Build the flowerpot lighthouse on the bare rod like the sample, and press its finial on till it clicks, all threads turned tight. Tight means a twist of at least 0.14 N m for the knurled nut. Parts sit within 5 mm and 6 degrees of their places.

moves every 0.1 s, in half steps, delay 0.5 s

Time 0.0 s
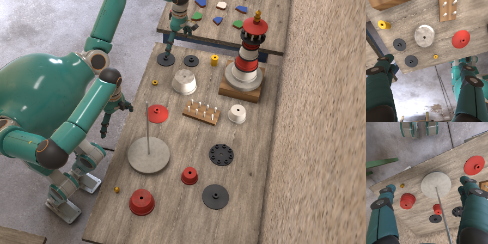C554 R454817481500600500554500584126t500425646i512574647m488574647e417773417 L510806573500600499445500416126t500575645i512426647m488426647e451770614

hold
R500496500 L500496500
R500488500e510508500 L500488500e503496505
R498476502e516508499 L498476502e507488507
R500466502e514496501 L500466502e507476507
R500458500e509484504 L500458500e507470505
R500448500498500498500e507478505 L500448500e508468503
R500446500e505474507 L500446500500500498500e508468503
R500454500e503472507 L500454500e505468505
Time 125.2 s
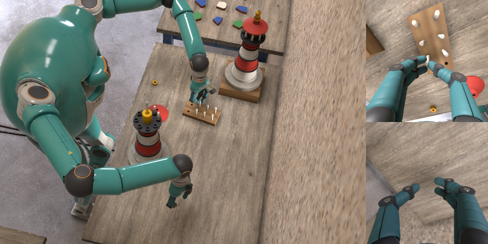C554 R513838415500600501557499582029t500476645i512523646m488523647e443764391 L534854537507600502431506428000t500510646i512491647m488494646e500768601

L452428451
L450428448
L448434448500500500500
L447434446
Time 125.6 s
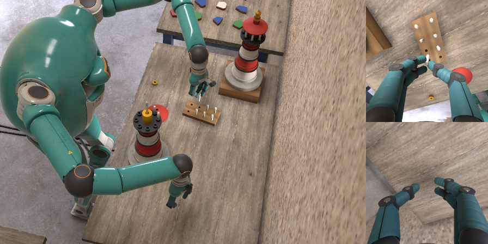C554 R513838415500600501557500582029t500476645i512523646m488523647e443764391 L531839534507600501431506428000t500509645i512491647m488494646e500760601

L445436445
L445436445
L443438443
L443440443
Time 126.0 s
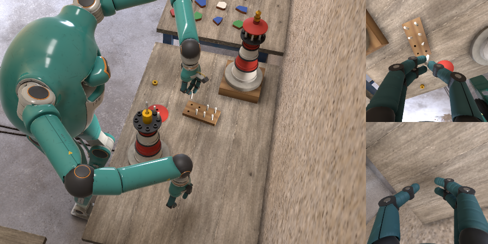C554 R513838415500600501557500582029t500476645i512523646m488523647e443764391 L520823524507600501431506428000t500509645i512491647m488494646e501752595

L443442443e494458444
L443442443
L442444441
L440448438
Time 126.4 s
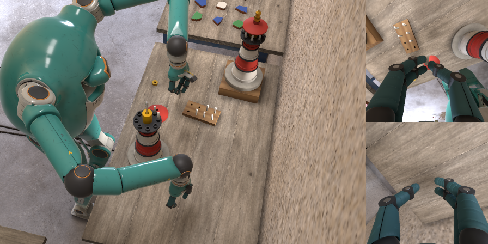C554 R513838415500600501557500582029t500476645i512523646m488523647e443764391 L508809511507600501431506428000t500509645i512491647m488494646e502745585

L440458440
L445472445
L459496458
L474516475
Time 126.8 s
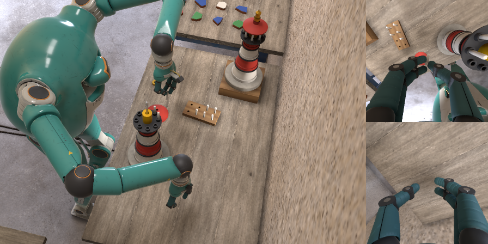C554 R513838415500600501557500582029t500476645i512523646m488523647e443764391 L496796499507600501431506428000t500509645i512491647m488494646e500736571

L490516490
L496506497
hold
hold
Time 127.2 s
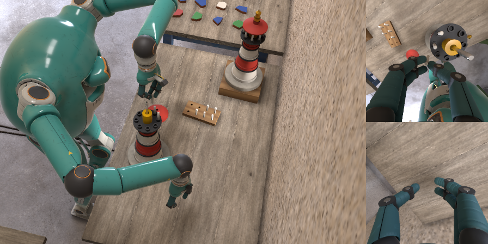C554 R513838415500600501557500582029t500476645i512523646m488523647e443764391 L483788487507600501431506428000t500509645i512491647m488494646e497732558

L500506498500500498500
L501512496503500494500
L500514498
L500512500
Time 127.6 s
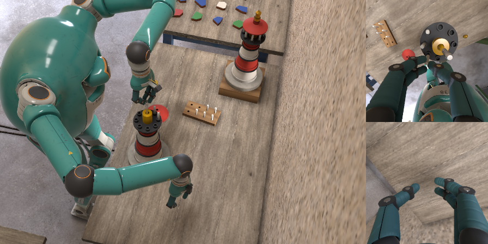C554 R513838415500600501557500582029t500476645i512523646m488523647e443764391 L481791484507600501431506428000t500509645i512491647m488494646e496733557

L500514500
L500512500
L500508500
hold
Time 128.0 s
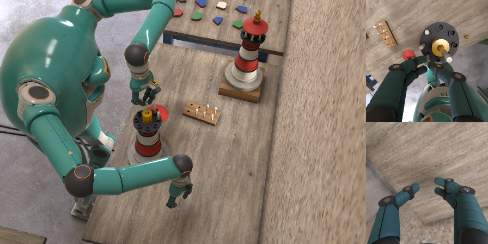C554 R513838415500600501557499582029t500476645i512523646m488523647e443764391 L481793484509600503431508428000t500509645i512491647m488494646e496733555

hold
hold
L500500500t500499500i500502499
L500502500t500501500i500501500
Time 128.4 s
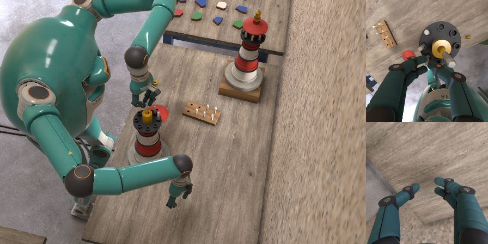C554 R513838415500600501557500582029t500476645i512523646m488523647e443764391 L481795484509600503431508428000t500509645i512491647m488494646e497734555

Lt500502500i500498500m500498500
L500498500t500503500i500497500m500497500
L500486500t500504500i500496500m500495500
L500474500t500507500i500493500m500492501
L500462500m500492501
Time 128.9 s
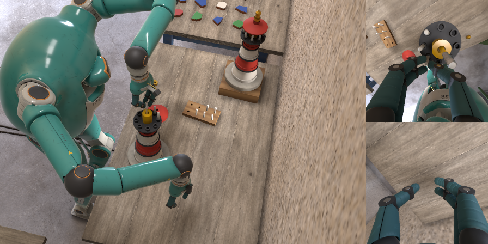C554 R513838415500600501557499582029t500476645i512523646m488523647e443764391 L481795484509600503431508428001t500510646i512491647m488494646e497734555

L504454503
L516452513500496500500m500497500
L533458530500490500500e497480536
L554486548500484500500e506494556
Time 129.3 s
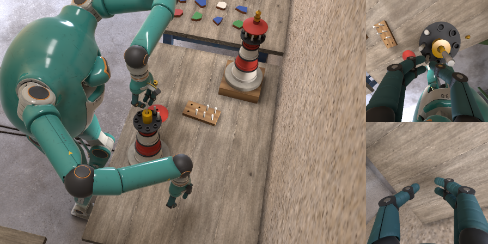C554 R513838415500600501557499582029t500476645i512523646m488523647e443764391 L481793484509600502431508428009t500514646i512487647m488489646e496733555

L570516562500480502500e514512568
L572544562500480502500i500500499
L568556559500480500500
L563564554500478500500
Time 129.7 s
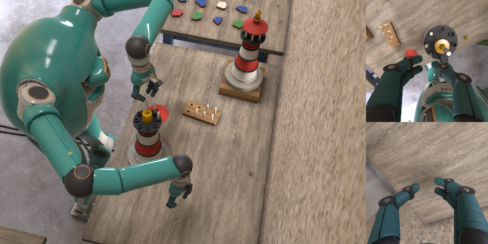C554 R513838415500600501557499582029t500476645i512523646m488523647e443764391 L485783487509600503434508425018t500518646i512483647m488484647e495729559

L558570551500478500500
L556578549500480500500
L555580547500480500500
L551582542498478500500
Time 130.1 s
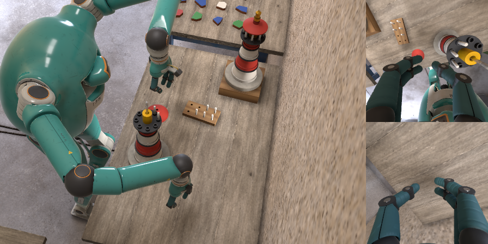C554 R513838415500600501557500582029t500476645i512523646m488523647e443764391 L500790500508600504446507416018t500518646i512483647m488483647e499734573

L547586541498478500500
L544590538500480500500
L542590536500480500500e505540517
L539592533500478500500
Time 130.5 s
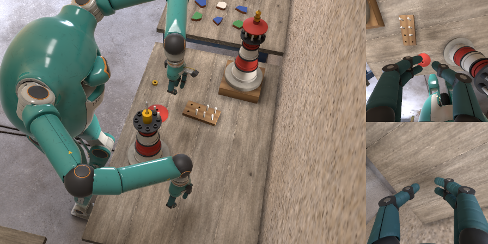C554 R513838415500600501557499582029t500476645i512523646m488523647e443764391 L512807511507600505460507409018t500518646i512483646m488483647e501743583

L535592531500478498500
L532592526498480498500
L526588523498482500500
L516574515500488500500
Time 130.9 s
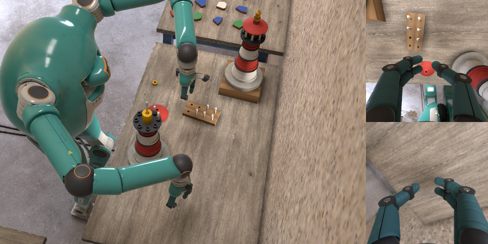C554 R513838415500600501557499582029t500476645i512523646m488523647e443764391 L522826519505600505475506403018t500518646i512483646m488483647e503753589

L509554508500492500500
L504528503
hold
hold
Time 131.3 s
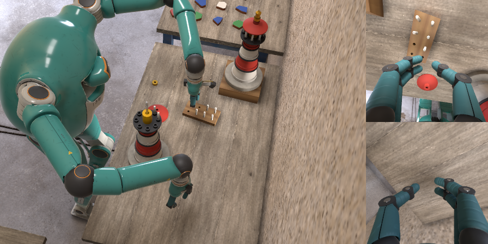C554 R513838415500600501557499582029t500476645i512523646m488523647e443764391 L529846526505600505490506401018t500518646i512483646m488483647e503764591

hold
hold
L500514500t500498500m500501500
L502526500t500497499i500501500m500502500
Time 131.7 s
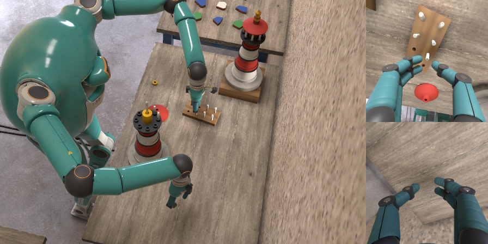C554 R513838415500600501557499582029t500476645i512523646m488523647e443764391 L530854527504600505494506400018t500518646i512483646m488483647e503768590

L500526502t500496500i500503500m500503500
L500516500t500498499i500501500m500502499
L500508500t500498500i500501500
Lm500501500
Lt500498500i500501500m500501500
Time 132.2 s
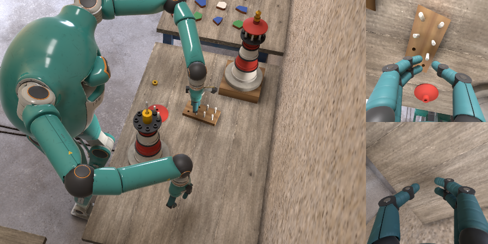C554 R513838415500600501557499582029t500476645i512523646m488523647e443764391 L530855527504600505494506400017t500518646i512483646m488484647e503770589

hold
Lt500499500m500499500
Lt500501500i500502500m500500501
Lt500497500i500503500m500503500
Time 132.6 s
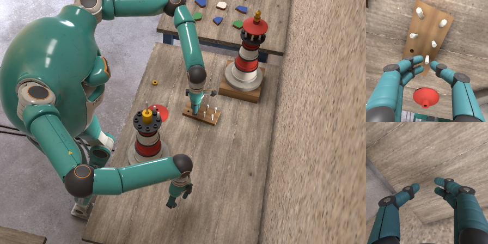C554 R513838415500600501557499582029t500476645i512523646m488523647e443764391 L530859527505600505493506400012t500514645i512484646m488486646e503771589

L500500500500500498500t500496500i500504500m500504500
Li500504500m500505500
Lt500496500i500504500m500504500
Lt500496500i500504500m500504500
L500496500t500501500i500499500m500505500
L500492502t500499499i500501499m500501499
L500482500i500502499
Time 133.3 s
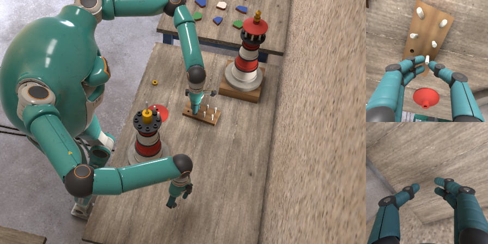C554 R513838415500600501557499582029t500476645i512523646m488523647e443764391 L530859527505600505494506400004t500510645i512489646m488489646e503771589

L500472500t500497499i500503499
L500456500
L500442500
L496426501e496454511
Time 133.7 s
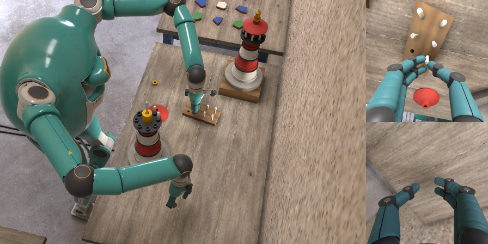C554 R513838415500600501557499582029t500476645i512523646m488523647e443764391 L530858527505600505494506400001t500509645i512489647m488494646e503771590

L489418502e494448513
L480408507
L470406511
L457406513
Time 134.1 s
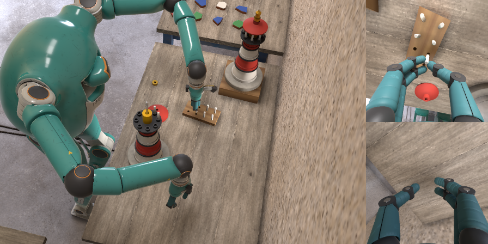C554 R513838415500600501557499582029t500476645i512523646m488523647e443764391 L530849527506600505494506400000t500508645i512489647m488493646e503766591

L447412513
L439418511
L433424508
L426428505e481452515
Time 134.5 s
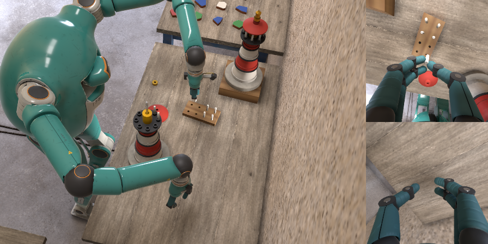C554 R513838415500600501557499582029t500476645i512523646m488523647e443764391 L526829528506600505494506400000t500508645i512489647m488493646e501754596

L421432498
L419438489
L418440481
L418448469
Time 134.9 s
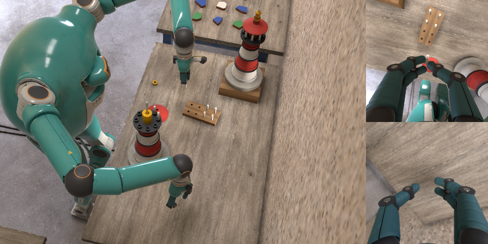C554 R513838415500600501557499582029t500476645i512523646m488523647e443764391 L513811531506600505494505400000t500508645i512489647m488493646e497744602

L421452455
L428460438e501458429
L436466425e499458414
L449472413
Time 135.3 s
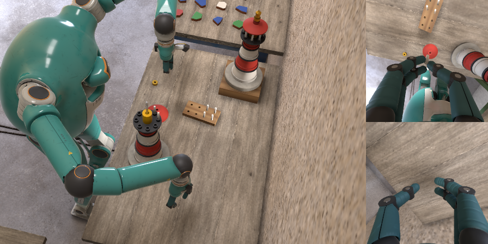C554 R513838415500600501557499582029t500476645i512523646m488523647e443764391 L495797529506600505494506400000t500508645i512489647m488493646e494735601

L462482406
L476488400
L486498400
L495508404
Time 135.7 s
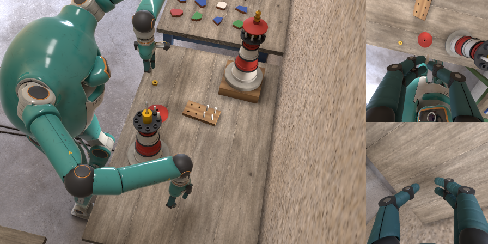C554 R513838415500600500557499582029t500476645i512523646m488523647e443764391 L479787516506600505494506400000t500508645i512489647m488493646e494726586

L504516411
L506526436
L505530460
L505520483
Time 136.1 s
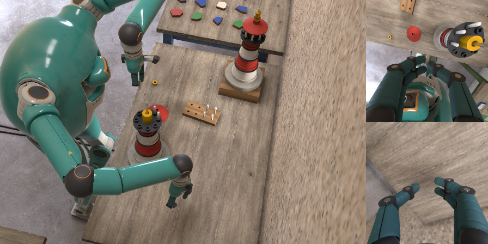C554 R513838415500600501557500582029t500476645i512523646m488523647e443764391 L473785495505600506494506400000t500508645i512489647m488493646e493724563

L503508496
hold
hold
L498504500502500498500
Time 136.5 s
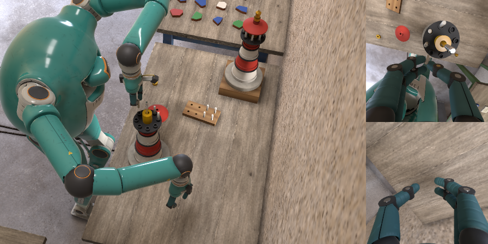C554 R513838415500600501557500582029t500476645i512523646m488523647e443764391 L474790480505600506494506400000t500508645i512489647m488493646e492727549

L498508498503500496500
L498512498503500496500
L498514500
L500514500e498500498
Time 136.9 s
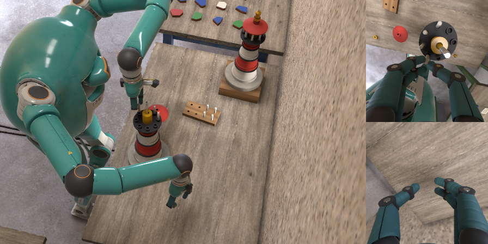C554 R513838415500600501557499582029t500476645i512523646m488523647e443764391 L474791480505600506494506400000t500508645i512489647m488493646e492728549

L502512500
L500506500
hold
hold
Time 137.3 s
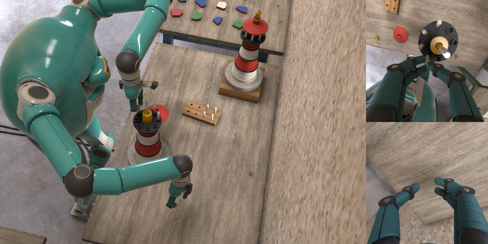C554 R513838415500600501557499582029t500476645i512523646m488523647e443764391 L474793480507599507494508400000t500508645i512489647m488493646e492728547

hold
L500500500t500499500i500502500
L500502500t500500501i500501500
Lt500502500i500498500m500498500
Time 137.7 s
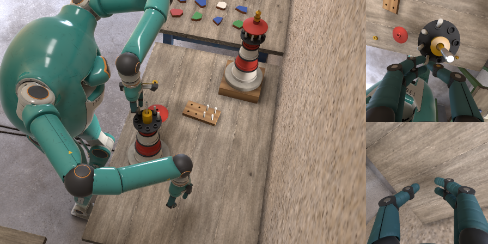C554 R513838415500600501557500582029t500476645i512523646m488523647e443764391 L474795480507599507494508400000t500508645i512489647m488493646e492728547

L500500500t500503499i500497499m500497500
L500488500t500504499i500496499m500495500
L500472500t500507500i500494500m500493501
L500460500t500507501i500496501m500494501
L499454504m500495501
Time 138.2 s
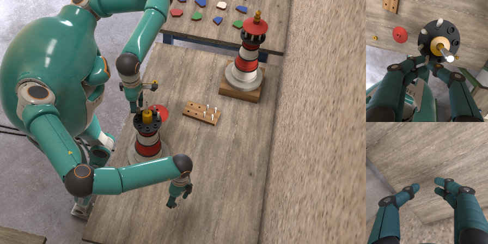C554 R513838415500600501557499582029t500476645i512523646m488523647e443764391 L474795480507599507494508400001t500509646i512489647m488493646e492728547

L500456524500498500500
L501462549500494500500t500501500
L508476579500492502500
L515492598500492502500m500499500
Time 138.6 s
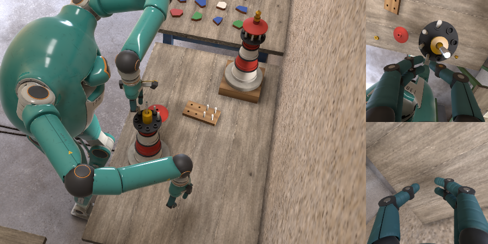C554 R513838415500600501557499582029t500476645i512523646m488523647e443764391 L474790480507599507494508400013t500515645i512484646m488486646e491726548

L524510604500492500500
L531524599500492500500e510510601
L540536591502492502500
L548544580502492502500
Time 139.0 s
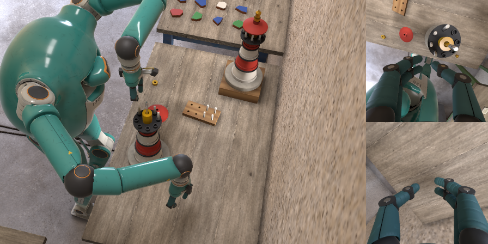C554 R513838415500600501557499582029t500476645i512523646m488523647e443764391 L474782490507600507498507400017t500518646i512483647m488484647e491722558

L558554570500492500500
L564562560500492500500
L567568547500492500500
L571570535500492500500e506540534
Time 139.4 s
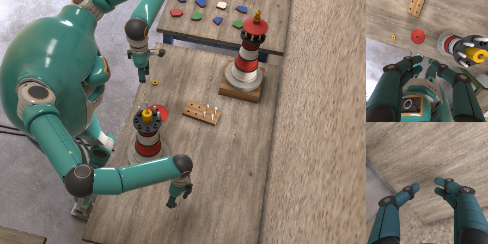C554 R513838415500600501557500582029t500476645i512523646m488523647e443765391 L481787511505600507504507400018t500518646i512483647m488483647e494725581

L573574525500492500500e509540520
L572576517500492500500e510542510
L574578509500492500500
L573578503498492498500
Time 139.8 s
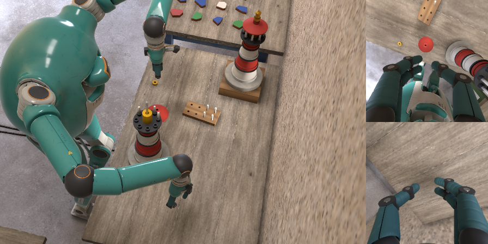C554 R513838415500600501557499582029t500476645i512523646m488523647e443764391 L494800524504600507510506401018t500518646i512483647m488483647e496735595

L572580497500492500500
L571578491500492500500
L568578484498492498500
L566580484498492498500
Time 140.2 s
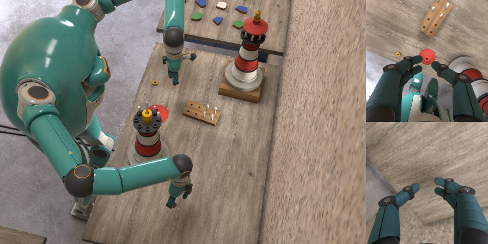C554 R513838415500600500557499582029t500476645i512523646m488523647e443764391 L511816529503600507516506401018t500518646i512483647m488483647e498744598

L560580481498492500500
L553576479498492500500
L537564484498494498500
L522548490500496498500
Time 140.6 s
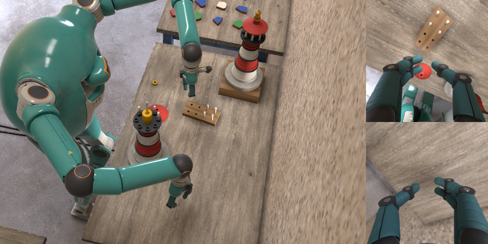C554 R513838415500600501557500582029t500476645i512523646m488523647e443764391 L526834527503600507522506403018t500518646i512483647m488483647e502755592

L509526496
hold
hold
L500500500
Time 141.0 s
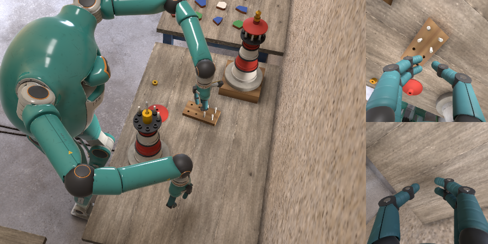C554 R513838415500600501557500582029t500476645i512523646m488523647e443764391 L537850523502600506527506404018t500518646i512483647m488483647e504767584

L500504500t500497500i500504500m500503500
L500516500t500497499i500503499m500502500
L500528502498500500500t500497500i500503499m500503500
L500526502t500498499i500503499
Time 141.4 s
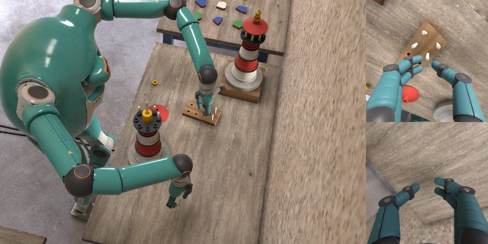C554 R513838415500600501557499582029t500476645i512523646m488523647e443764391 L538853523502600507528506404018t500518646i512483647m488483647e504769582

L500516500
Li500501500
L500502500t500499500m500501500
hold
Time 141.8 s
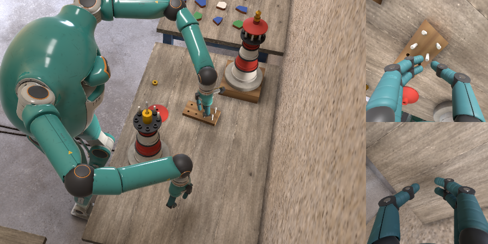C554 R513838415500600501557499582029t500476645i512523646m488523647e443764391 L538857523503600506528505404013t500515645i512486646m488485647e504771582

hold
Lt500497501i500504500m500505500
L500500502502500498500t500497501
Lt500496500i500504500m500505500
